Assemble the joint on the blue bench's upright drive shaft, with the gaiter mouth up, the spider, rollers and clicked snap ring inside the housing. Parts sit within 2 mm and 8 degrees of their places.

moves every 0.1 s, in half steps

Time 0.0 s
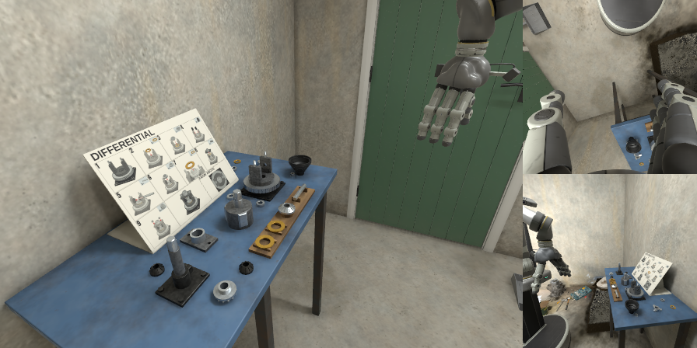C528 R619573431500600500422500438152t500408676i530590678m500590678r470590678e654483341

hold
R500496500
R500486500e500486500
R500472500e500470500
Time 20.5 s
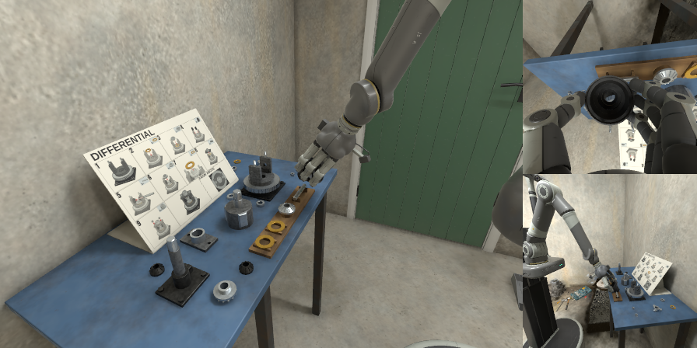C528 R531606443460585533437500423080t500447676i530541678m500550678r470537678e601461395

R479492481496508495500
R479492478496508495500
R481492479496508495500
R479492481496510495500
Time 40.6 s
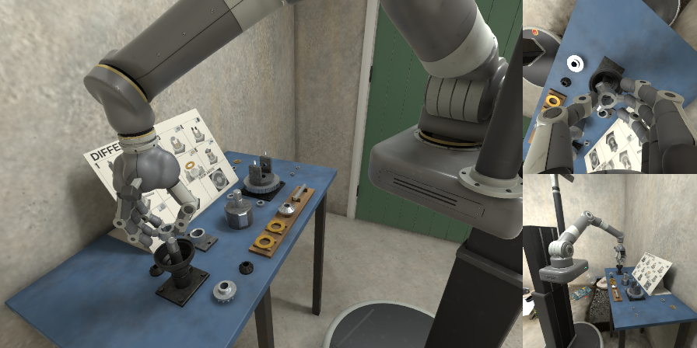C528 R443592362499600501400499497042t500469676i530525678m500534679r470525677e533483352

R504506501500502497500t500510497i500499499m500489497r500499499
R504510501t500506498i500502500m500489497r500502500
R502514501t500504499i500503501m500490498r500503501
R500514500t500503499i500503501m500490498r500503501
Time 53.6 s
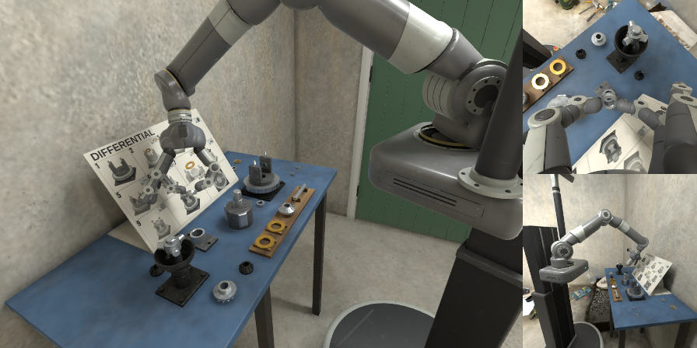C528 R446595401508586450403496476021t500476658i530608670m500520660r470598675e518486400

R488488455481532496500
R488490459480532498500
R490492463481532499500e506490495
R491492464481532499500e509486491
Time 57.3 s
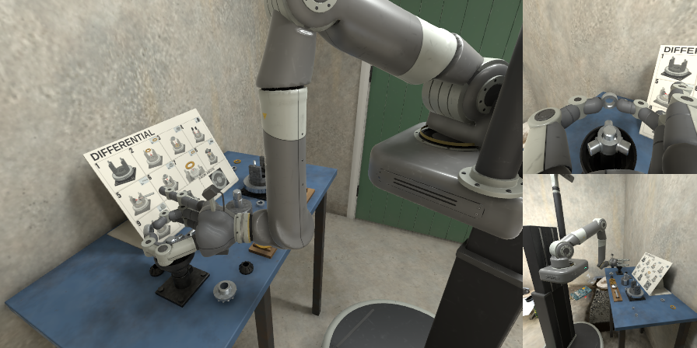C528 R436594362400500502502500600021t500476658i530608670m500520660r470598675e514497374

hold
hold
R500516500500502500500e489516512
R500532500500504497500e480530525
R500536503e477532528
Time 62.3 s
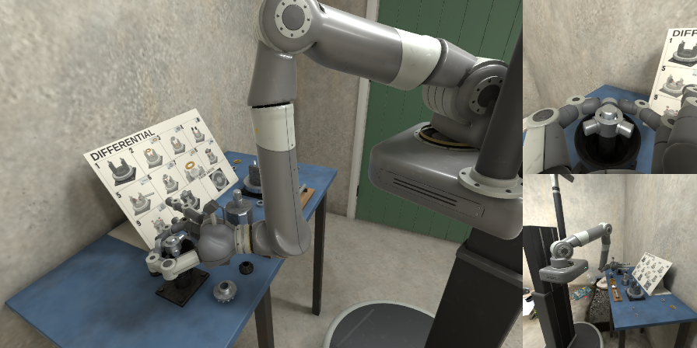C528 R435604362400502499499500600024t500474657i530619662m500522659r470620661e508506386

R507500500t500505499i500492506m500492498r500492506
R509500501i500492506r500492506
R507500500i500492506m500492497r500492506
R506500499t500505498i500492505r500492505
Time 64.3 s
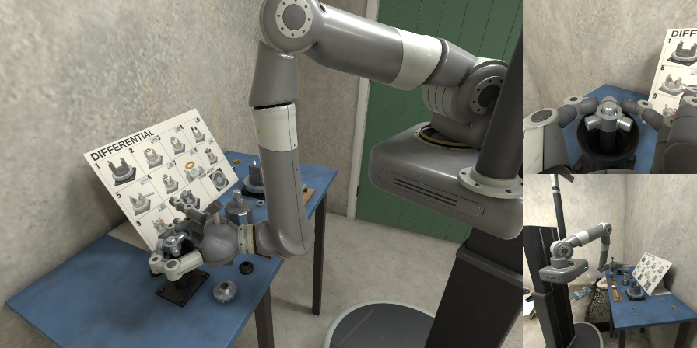C528 R437604362400502498498500600033t500471658i530622659m500526660r470619662e508506385

Ri500502498r500505496
Ri500504497r500505496
R500498500i500503497r500503497
R500480500i500503497r500502498
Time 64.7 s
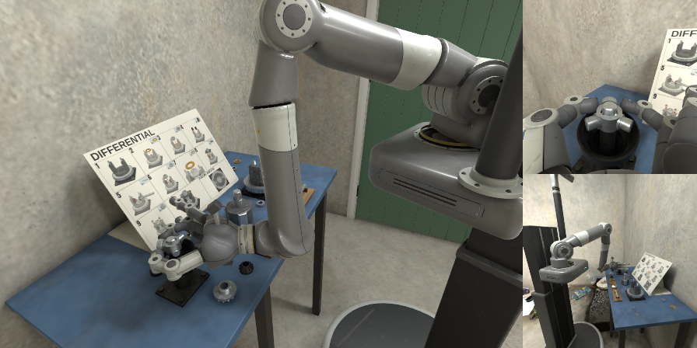C528 R437604362400503498498500600033t500471658i530623658m500526660r470622659e508506385

R502460501t500499500m500502500r500502498
R500452503500498500500r500504496
R499456504501496496500
R497456518501490488500
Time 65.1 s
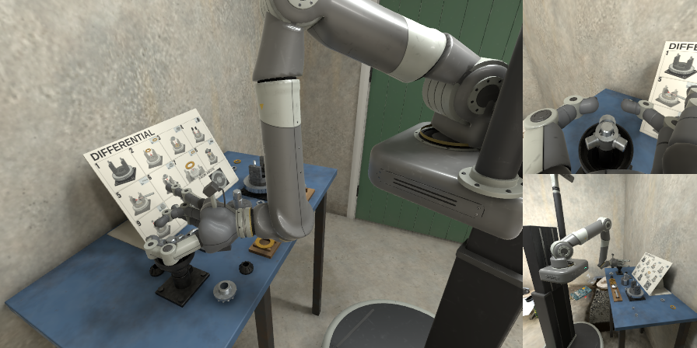C528 R437594363400505496496500600035t500470658i530624657m500528660r470622659e512497389

R498456538503484482500
R501458560504480478500
R505466572504478474500
R511476577507476470500
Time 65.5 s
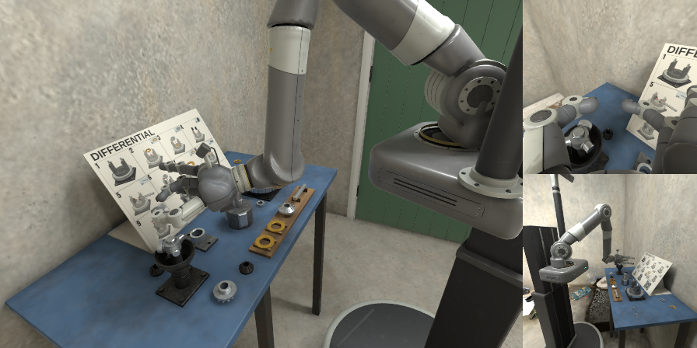C528 R437586376404523482481499598035t500470658i530624657m500528660r470622659e524478406

R517482579508476471500
R522488580508476471500
R525496575510476473500
R530502571513478472500
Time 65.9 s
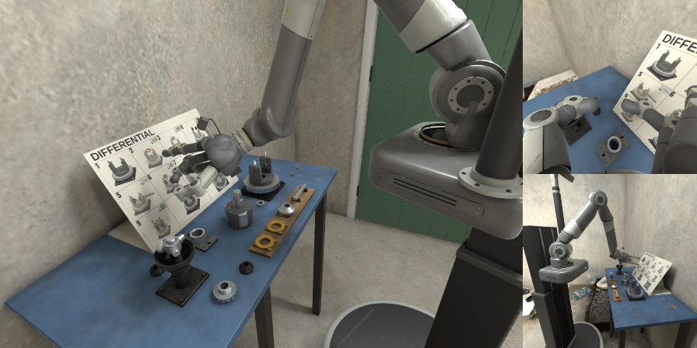C528 R443585392416543468464498593035t500470658i530624657m500528660r470622659e540466419

R534504566514478473500
R537506558513478475500
R538512554513478475500e541490542
R537514548514478478500e535494537
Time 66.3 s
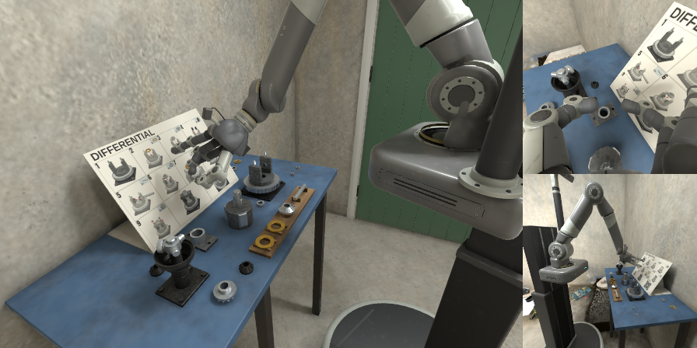C528 R451587405431562461449497586035t500470658i530624657m500528660r470622659e551461427

R537514544514480480500e521494515
R542518537515480479500e509490491
R545520537518478478500
R550524536519478477500
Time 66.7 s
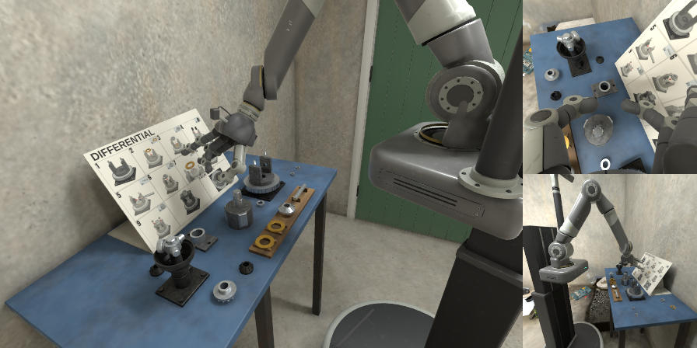C528 R461591414448576460435496576035t500470658i530624657m500528660r470622659e554460428

R552526534521478478500
R549530531522476479500
R549532528522476479500
R549532525521478481500
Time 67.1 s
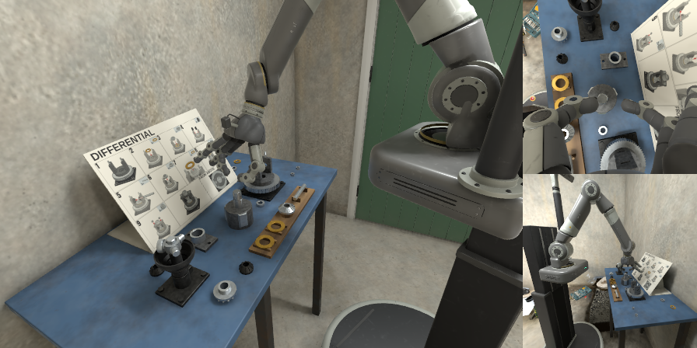C528 R473598422467588467422495563035t500470658i530624657m500528660r470622659e553459424

R549534525523478482500
R547536524524478483500
R543538523526478484500
R539542525528478485500
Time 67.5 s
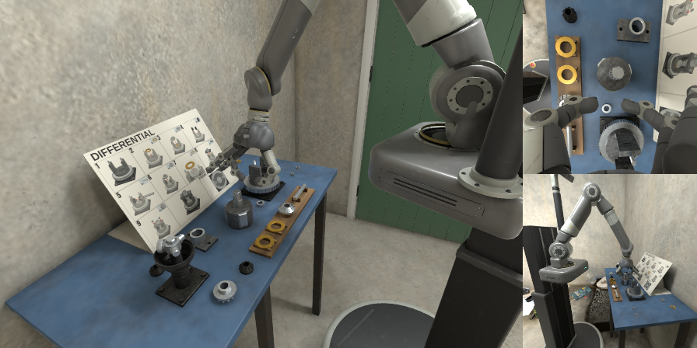C528 R483607428482596480413494548035t500470658i530624657m500528660r470622659e549459419

R532546528527478487500
R523552529527478487500
R514558532527480490500
R506560529522484494500
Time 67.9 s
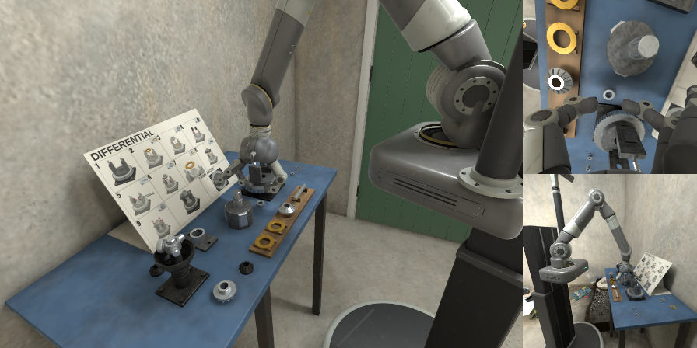C528 R488619436492600497406493533035t500470658i530624657m500528660r470622659e541464414

R502554521513488495500
R500540510510494497500
R499520502
R501504498
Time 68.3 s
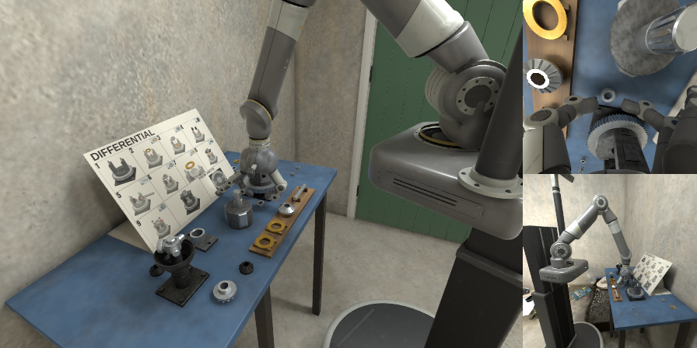C528 R488626438494600502404493528035t500470658i530624657m500528660r470622659e533470413

hold
hold
hold
hold
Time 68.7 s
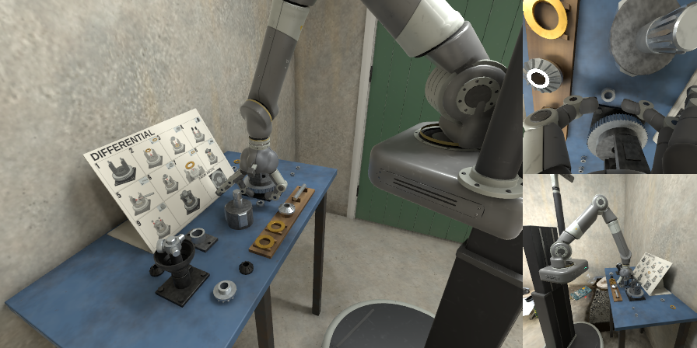C528 R488626438493600502404493528035t500470658i530624657m500528660r470622659e534470412

hold
R500504500506498499500
R501508498513494499500
R501510496516492499500
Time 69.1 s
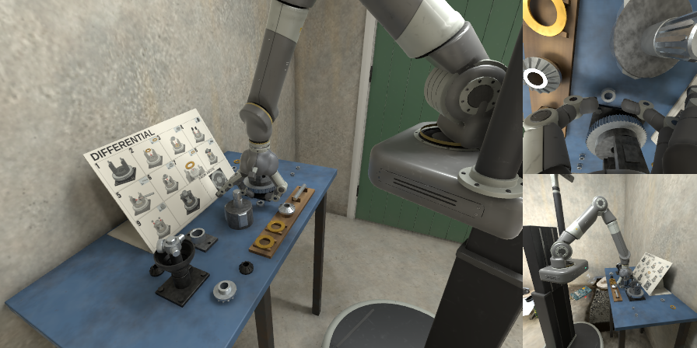C528 R488627438494599508404492525035t500470658i530624657m500528660r470622659e532470409

R500510497518492498500
R500510500517494497500
R500510497513496499500
R498514499507498500500
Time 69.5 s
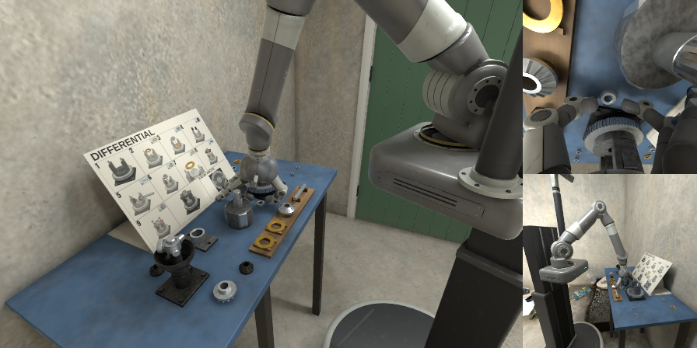C528 R488629438494598518403490520035t500470658i530624657m500528660r470622659e528473398

R502518501
R500518500
R500516500
hold
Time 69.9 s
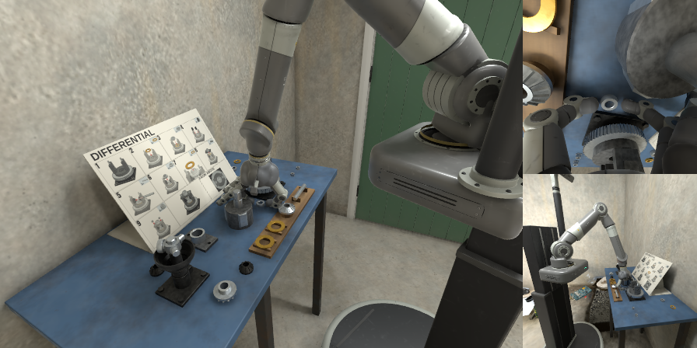C528 R488633438494598519403491520035t500470657i530624657m500528660r470622659e526476397

hold
Rt500504501m500495500r500503497
Rt500505501
Rm500495500
Rm500495500r500503497
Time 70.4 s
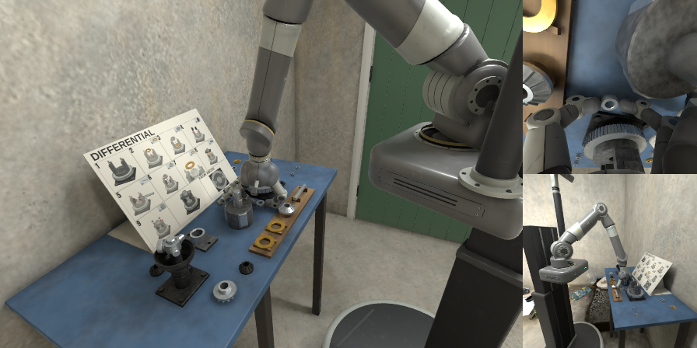C528 R488633438494598519402491520027t500474657i530624657m500524660r470621660e526476397

Rt500502501m500495500
Rt500502500m500499499
Rt500499499m500498498r500503497
Rt500500499i500495504m500495497r500501499
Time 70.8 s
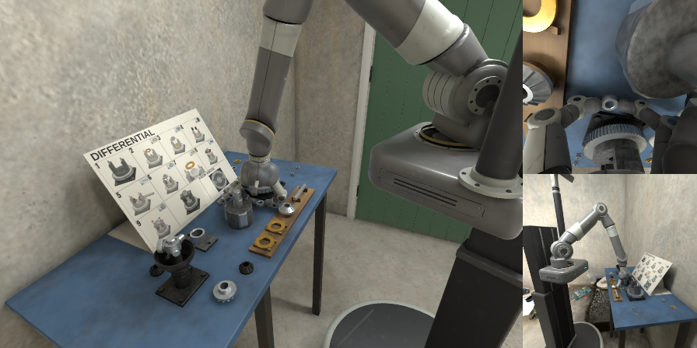C528 R488633438494598519402491520024t500475657i530624657m500522660r470620661e526476397

Ri500493506r500499501
R500502500t500502500i500493506r500498502
Ri500493506r500498501
Ri500493505m500496499r500498501
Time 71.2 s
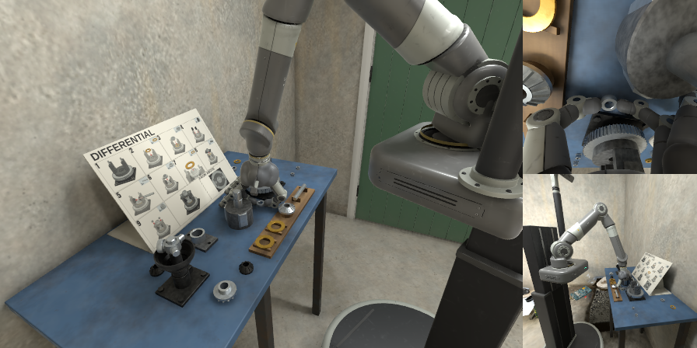C528 R488633438494598519402491520022t500475657i530616664m500521659r470617664e525476397

Rr500498501
R500500500r500495504
R500492500i500497502m500495499r500493505
R500482500
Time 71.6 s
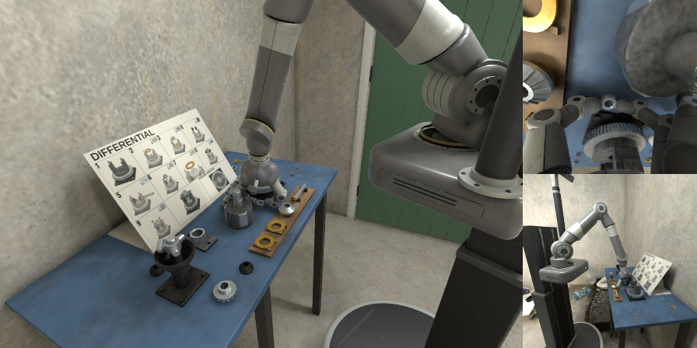C528 R488631438494598519403490520022t500475658i530611668m500520660r470612667e526475397

R501470498497500500500t500504499i500496502r500497502
R501462498492500501500i500495503r500497502
R503444492480502503500r500496502
R504428483472504505500i500497502e569444559
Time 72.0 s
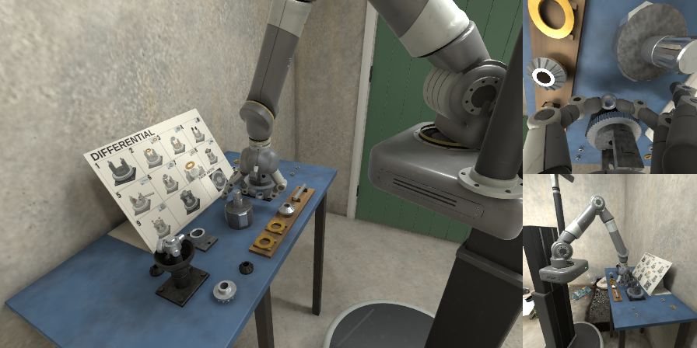C528 R488621436493599509403491522021t500475658i530606671m500520660r470607670e534468403

R504420471468506507500t500504498i500496502m500495498r500496502e575448554
R500422456465506507500i500494503m500494497r500493503
R492430450464504506500t500505498i500493504m500493497r500492504
R484436444464504506500t500505497i500494503m500492496r500492504
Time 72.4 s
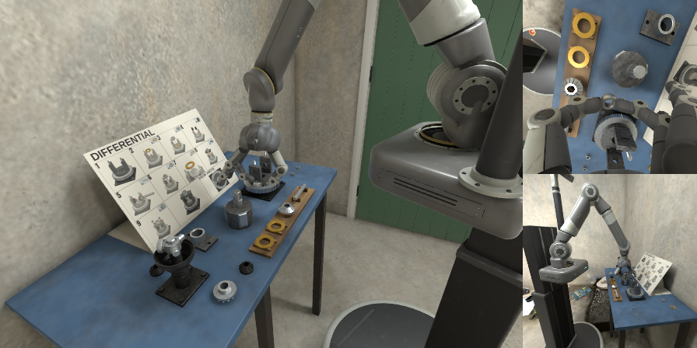C528 R487605426487598484404492528021t500475658i530600674m500520660r470600674e549458413

R473444439463506508500t500506497i500495503m500491496
R467450437461506509500r500496502
R457458440463506510500i500497501
R451466441463506510500
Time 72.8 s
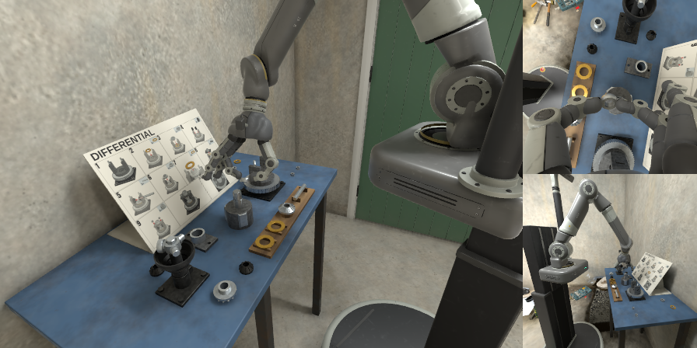C528 R479594412479589460406494534021t500476658i530595676m500520660r470595676e554456418

R444474440463506510500
R442478444465508512500
R441484448463508513500
R440490450463506513500
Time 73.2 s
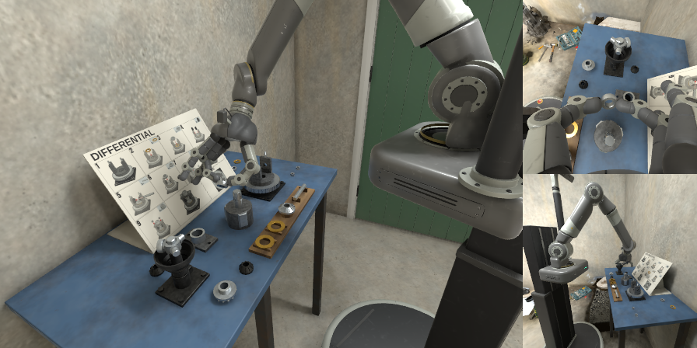C528 R466589399470574440408496540021t500476658i530594676m500520660r470595676e550461425

R442500454465508514500e463544545
R448506456465508514500
R457512457465508514500
R465518460466508517500
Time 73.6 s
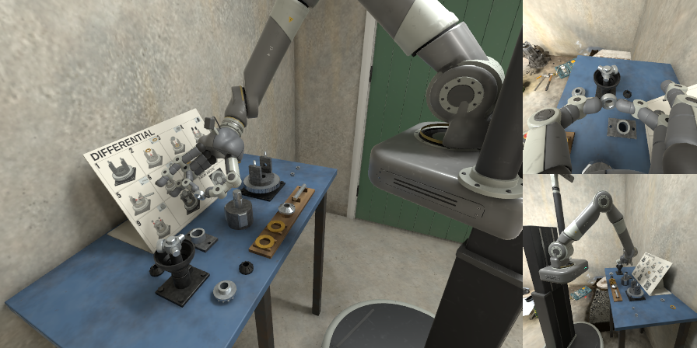C528 R455590388460553425411497545021t500476658i530594676m500520660r470595676e542472436

R476528461466508517500
R485536462467510516500
R494542461470510515500
R498548462472508515500
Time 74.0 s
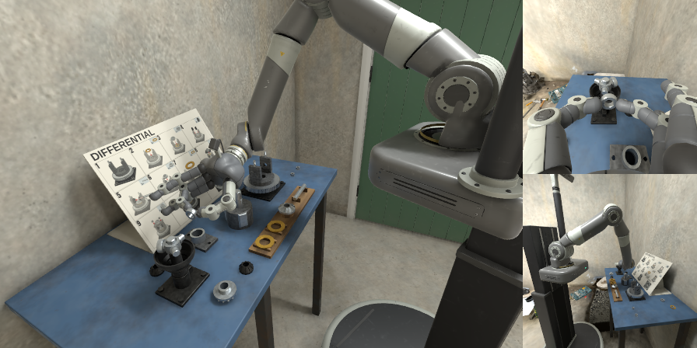C528 R452598380451529418414498551021t500476658i530594676m500520660r470595676e535490450

R497546463476506513500
R495538469483506510500
R498520482
R501506496497502500500
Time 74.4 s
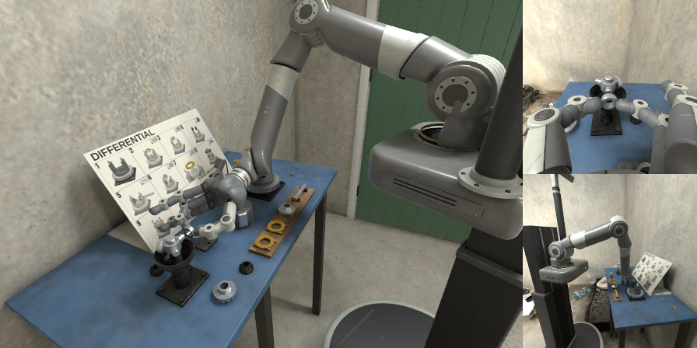C528 R451604374447518417416499554021t500476658i530594676m500520660r470595676e531506458

Rm500492497
Rt500504498m500495498
Ri500504498r500504498
Ri500507497r500506497
Ri500508497r500507497
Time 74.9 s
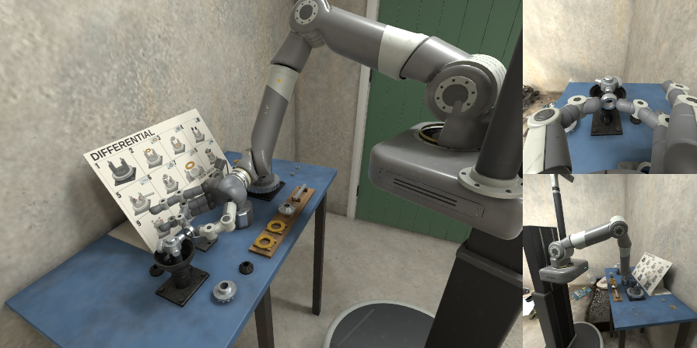C528 R451604374447517417416499554021t500476658i530597675m500520661r470598675e531507458

Ri500506497r500506497
hold
hold
R497500493500502500500
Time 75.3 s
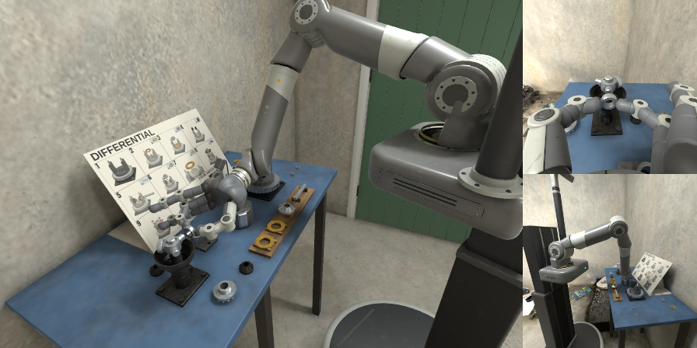C528 R451604374447518417416499554021t500476658i530603672m500520661r470603672e531507458

R494500488502504501500i500502499m500496498r500501499
R492498484503506500500
R493498485503506500500
R495498487
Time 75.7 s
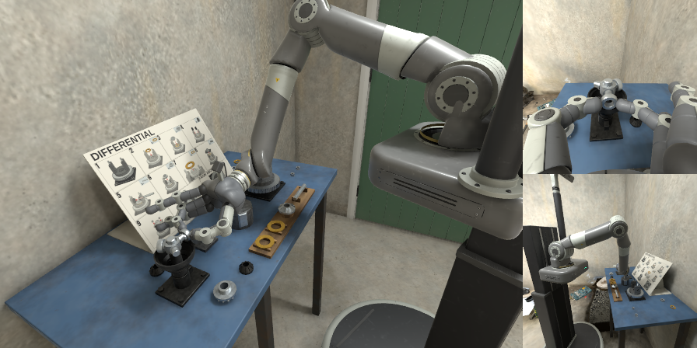C528 R450604371443519420418498557021t500476658i530605671m500520661r470604671e530506456

R494498488
R493500490
R494500488
R494500488
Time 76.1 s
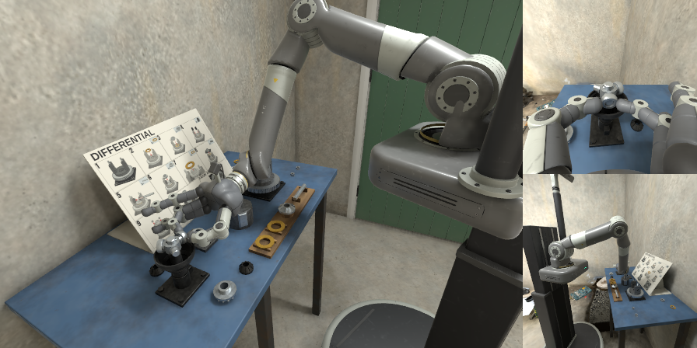C528 R448604369443519420418498557021t500476658i530605671m500520661r470604671e529506455

R493502490i500499500m500494498r500500501
R496502495i500499501r500499501
R498500496i500497502r500497502
Rt500505498i500495503m500493498r500495503
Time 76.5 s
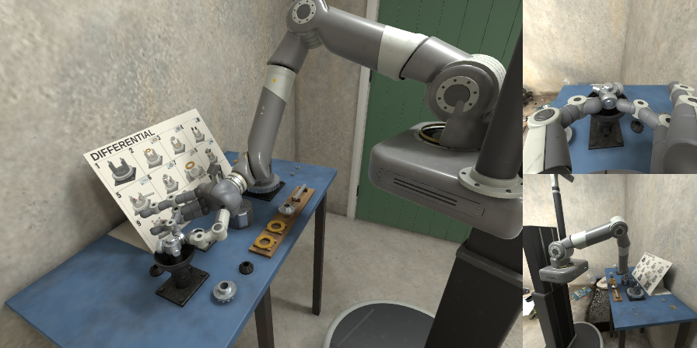C528 R448604368443519420418498557021t500476658i530603672m500520660r470603672e528507455

Ri500494503m500492497r500494503
Ri500496502m500493497
Rt500502499i500501499m500497499r500501500
Rt500499500i500504498m500501500r500504498
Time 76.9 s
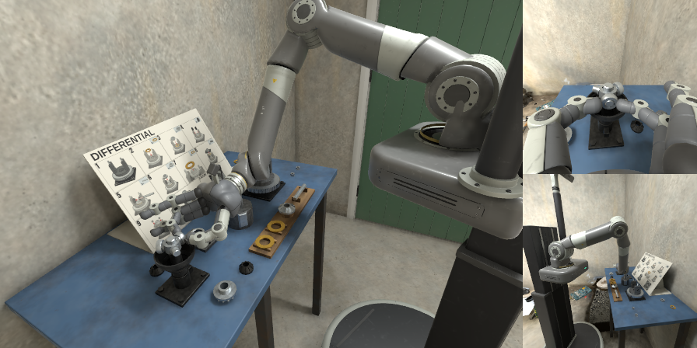C528 R448604368443519420418498557022t500476658i530599674m500521660r470600674e528507455

Rt500498500m500502500
Rt500496500m500504500
Rt500495500m500505500
Rt500495500i500510494m500506500r500510494
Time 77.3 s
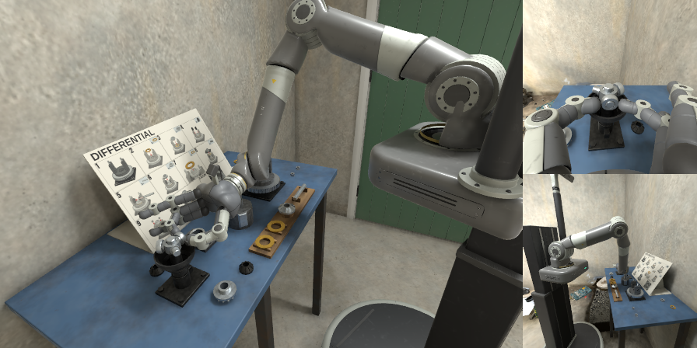C528 R447604367443519420418498557029t500472658i530603672m500525660r470603672e528507454

Rt500497500i500515490m500504500r500516490
Ri500516489r500516489
Ri500513490r500512490
hold
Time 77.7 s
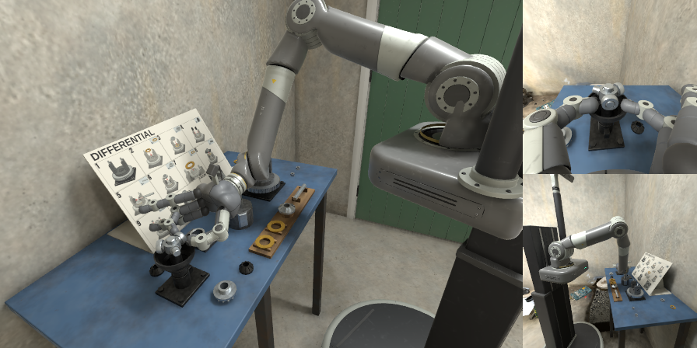C528 R447604368443519420418498557035t500470657i530620660m500528660r470617663e528507454

Ri500505496r500507494
hold
Ri500502498
hold
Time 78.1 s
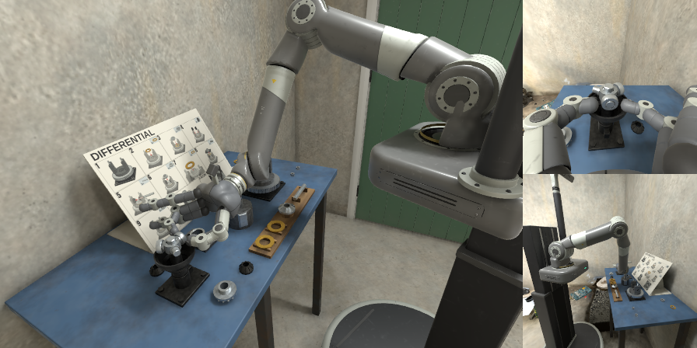C528 R447604368443519420418498557035t500470657i530624658m500528660r470623658e528507454

R502498501
R502480504
R504462508r500501499
R505458506500502500500
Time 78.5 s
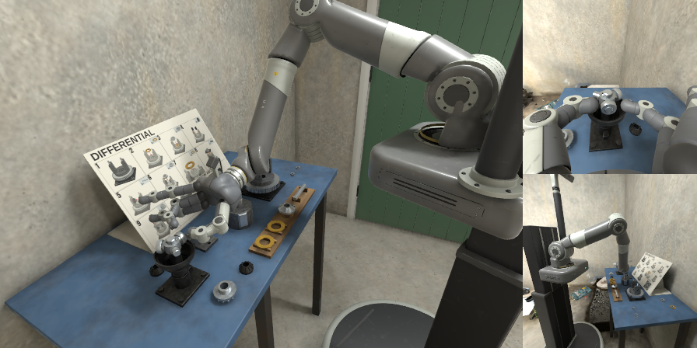C528 R448598369443519420418498558035t500470658i530625657m500528660r470624658e530503454

R505464506
R501472508504508498500
R499476512509516494500r500502498
R498476520511524491500
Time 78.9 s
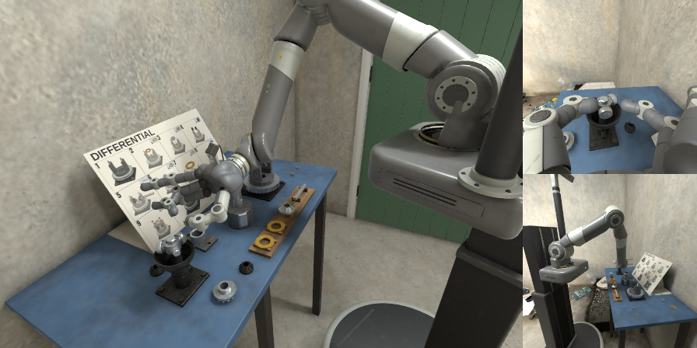C528 R448592371437524426424498565035t500470658i530625657m500528660r470623658e534493452

R496478534514528488500
R496480546515530486500
R498484558515530486500
R499488566513530485500
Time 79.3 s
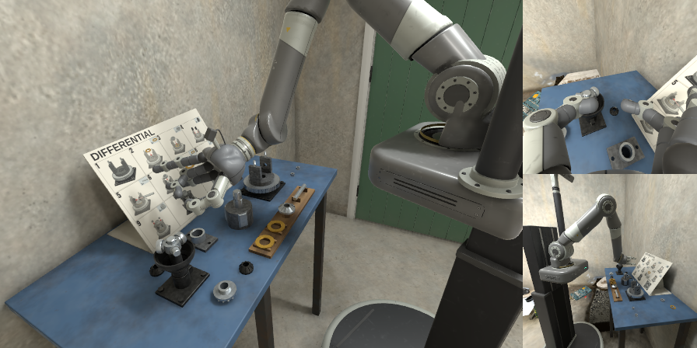C528 R447589383425539446440497580035t500470658i530625657m500528660r470623659e541477443

R500492572512532484500
R504496574512532484500
R508498575512530484500
R511500581510530483500
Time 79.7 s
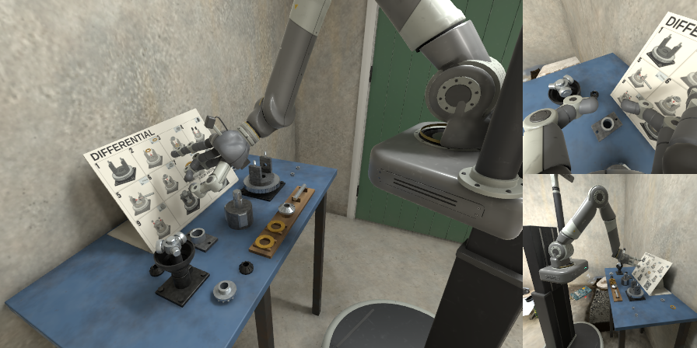C528 R448588400421552468460497592035t500470658i530625657m500528660r470623659e548466434

R512504583508532481500
R515506582508532481500
R519508583507530480500
R522510582507530480500
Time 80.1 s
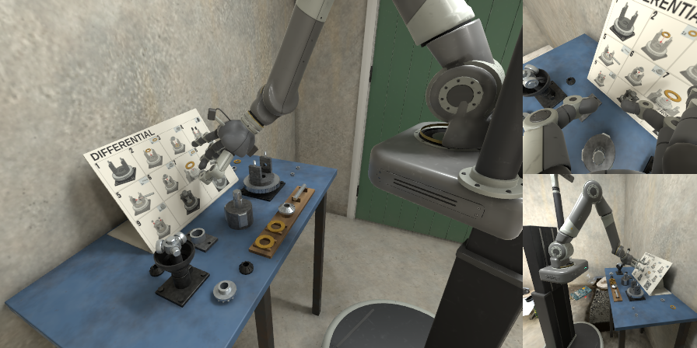C528 R452590419424564489482496598035t500470658i530625657m500528660r470623659e553460427

R525512585504532481500
R528514581504532481500e503486465
R528514581502530480500e494488454
R529514580501530478500e490492456
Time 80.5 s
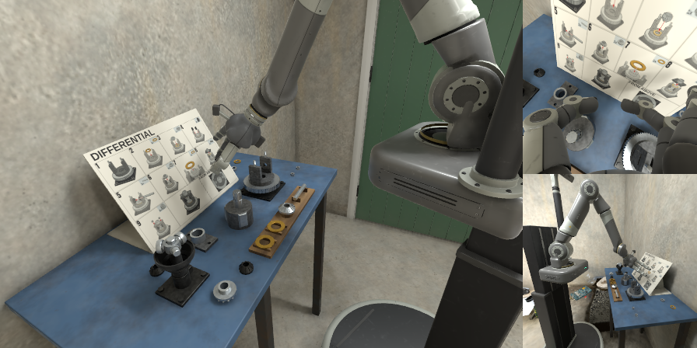C528 R459594438434575506505496600035t500470658i530625657m500528660r470623659e554457421

R532516579502532480500e487498466
R533518578500532480500e486502475
R532518575498530479500e484506488
R534518573498530479500
